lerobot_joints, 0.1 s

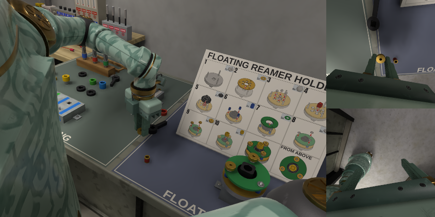R joints 92 -13 75 117 38 132 27, 320 -477 224, 0 0 -100, 0 -100 0, 110. L joints 46 73 -57 138 106 -109 -54, 303 296 72, 0 0 -100, 50 -87 -1, 24. Torso joints 383. Base. Camera 221 -260 526, 21 81 -55, 98 -19 8
{"right_j1.pos": 92.0, "right_j2.pos": -12.8, "right_j3.pos": 74.7, "right_j4.pos": 117.2, "right_j5.pos": 37.9, "right_j6.pos": 131.5, "right_j7.pos": 27.5, "right_grip.pos": 100, "left_j1.pos": 46.2, "left_j2.pos": 73.1, "left_j3.pos": -57.4, "left_j4.pos": 137.7, "left_j5.pos": 105.9, "left_j6.pos": -109.3, "left_j7.pos": -54.3, "left_grip.pos": 22, "t1.pos": 382.5, "forward.pos": 0.0, "left.pos": 0.0, "turn_left.pos": 0.0}

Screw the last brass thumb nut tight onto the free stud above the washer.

{"right_j1.pos": 92.0, "right_j2.pos": -12.8, "right_j3.pos": 74.7, "right_j4.pos": 117.2, "right_j5.pos": 37.9, "right_j6.pos": 131.5, "right_j7.pos": 27.5, "right_grip.pos": 100, "left_j1.pos": 46.9, "left_j2.pos": 73.3, "left_j3.pos": -58.3, "left_j4.pos": 137.7, "left_j5.pos": 105.7, "left_j6.pos": -108.7, "left_j7.pos": -39.1, "left_grip.pos": 0, "t1.pos": 382.6, "forward.pos": 0.0, "left.pos": 0.0, "turn_left.pos": 0.0}
